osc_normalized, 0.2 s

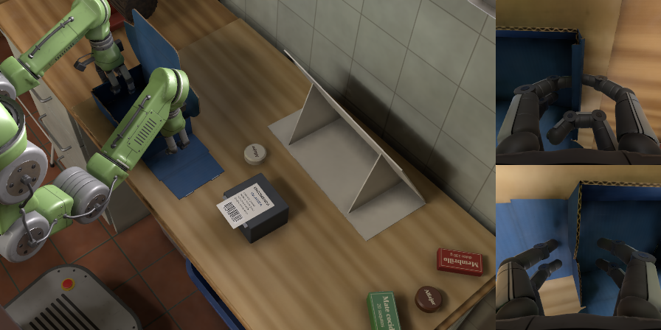R 492 -100 49, 4 24 -97, 17 96 24, 56, tips 18 -37 143, 18 35 142, -18 36 143, -18 -35 142. L 526 127 54, 1 -10 -99, 17 98 -10, 4, tips 19 9 139, 18 -11 132, -18 -41 146, -18 -22 82. Base. Camera -92 -913 1298, 43 39 -82, 67 -75 0

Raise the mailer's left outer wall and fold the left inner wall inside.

[0.002, -0.008, 0.202, 0.000, 0.000, 0.000, 0.23, 0.000, 0.049, -0.018, 0.000, 0.002, 0.037, 0.000, -0.005, 0.038, 0.000, 0.001, 0.037, 0.006, 0.000, 0.054, 0.000, 0.000, 0.000, 1.00, 0.000, 0.000, 0.000, 0.000, 0.000, 0.000, 0.000, 0.000, 0.000, 0.000, 0.000, 0.000, 0.000, 0.000, 0.000]
